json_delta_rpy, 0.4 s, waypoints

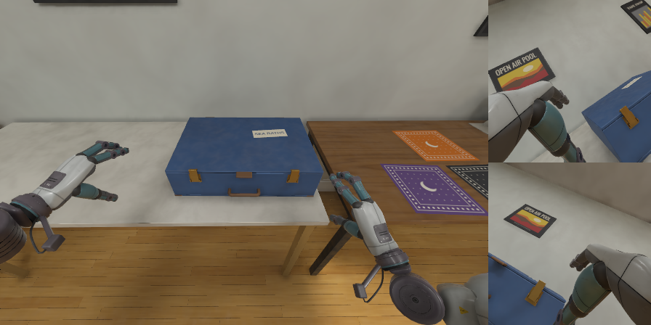R 526 -278 188, 88 22 -42, 40 10 91, 119, tips 21 -14 152, 30 128 154, 6 130 154. L 568 377 254, 69 -17 -70, -68 17 -71, 119, tips 21 13 152, 30 -130 153, 6 -130 154. Base. Head 0 43. Camera 202 0 641, 73 0 -68, 0 -100 0

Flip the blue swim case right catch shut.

{"done": true}
